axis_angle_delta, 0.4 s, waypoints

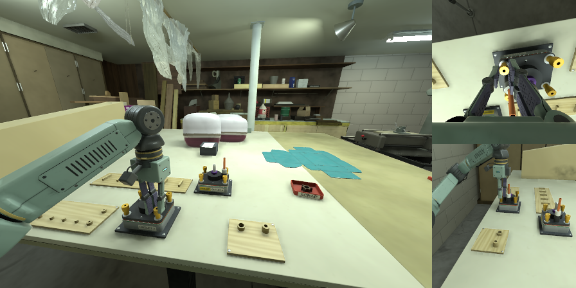R 630 -6 91, 0 0 -100, 63 78 0, 17. Base. Camera 242 -35 378, 89 -36 -28, -37 -93 0

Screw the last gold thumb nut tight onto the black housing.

position: 0.1 0.0 0.0; rotation: -0.01 -0.02 1.00 17.0; gripper: 3.2
base: 0.0 0.0 0.0
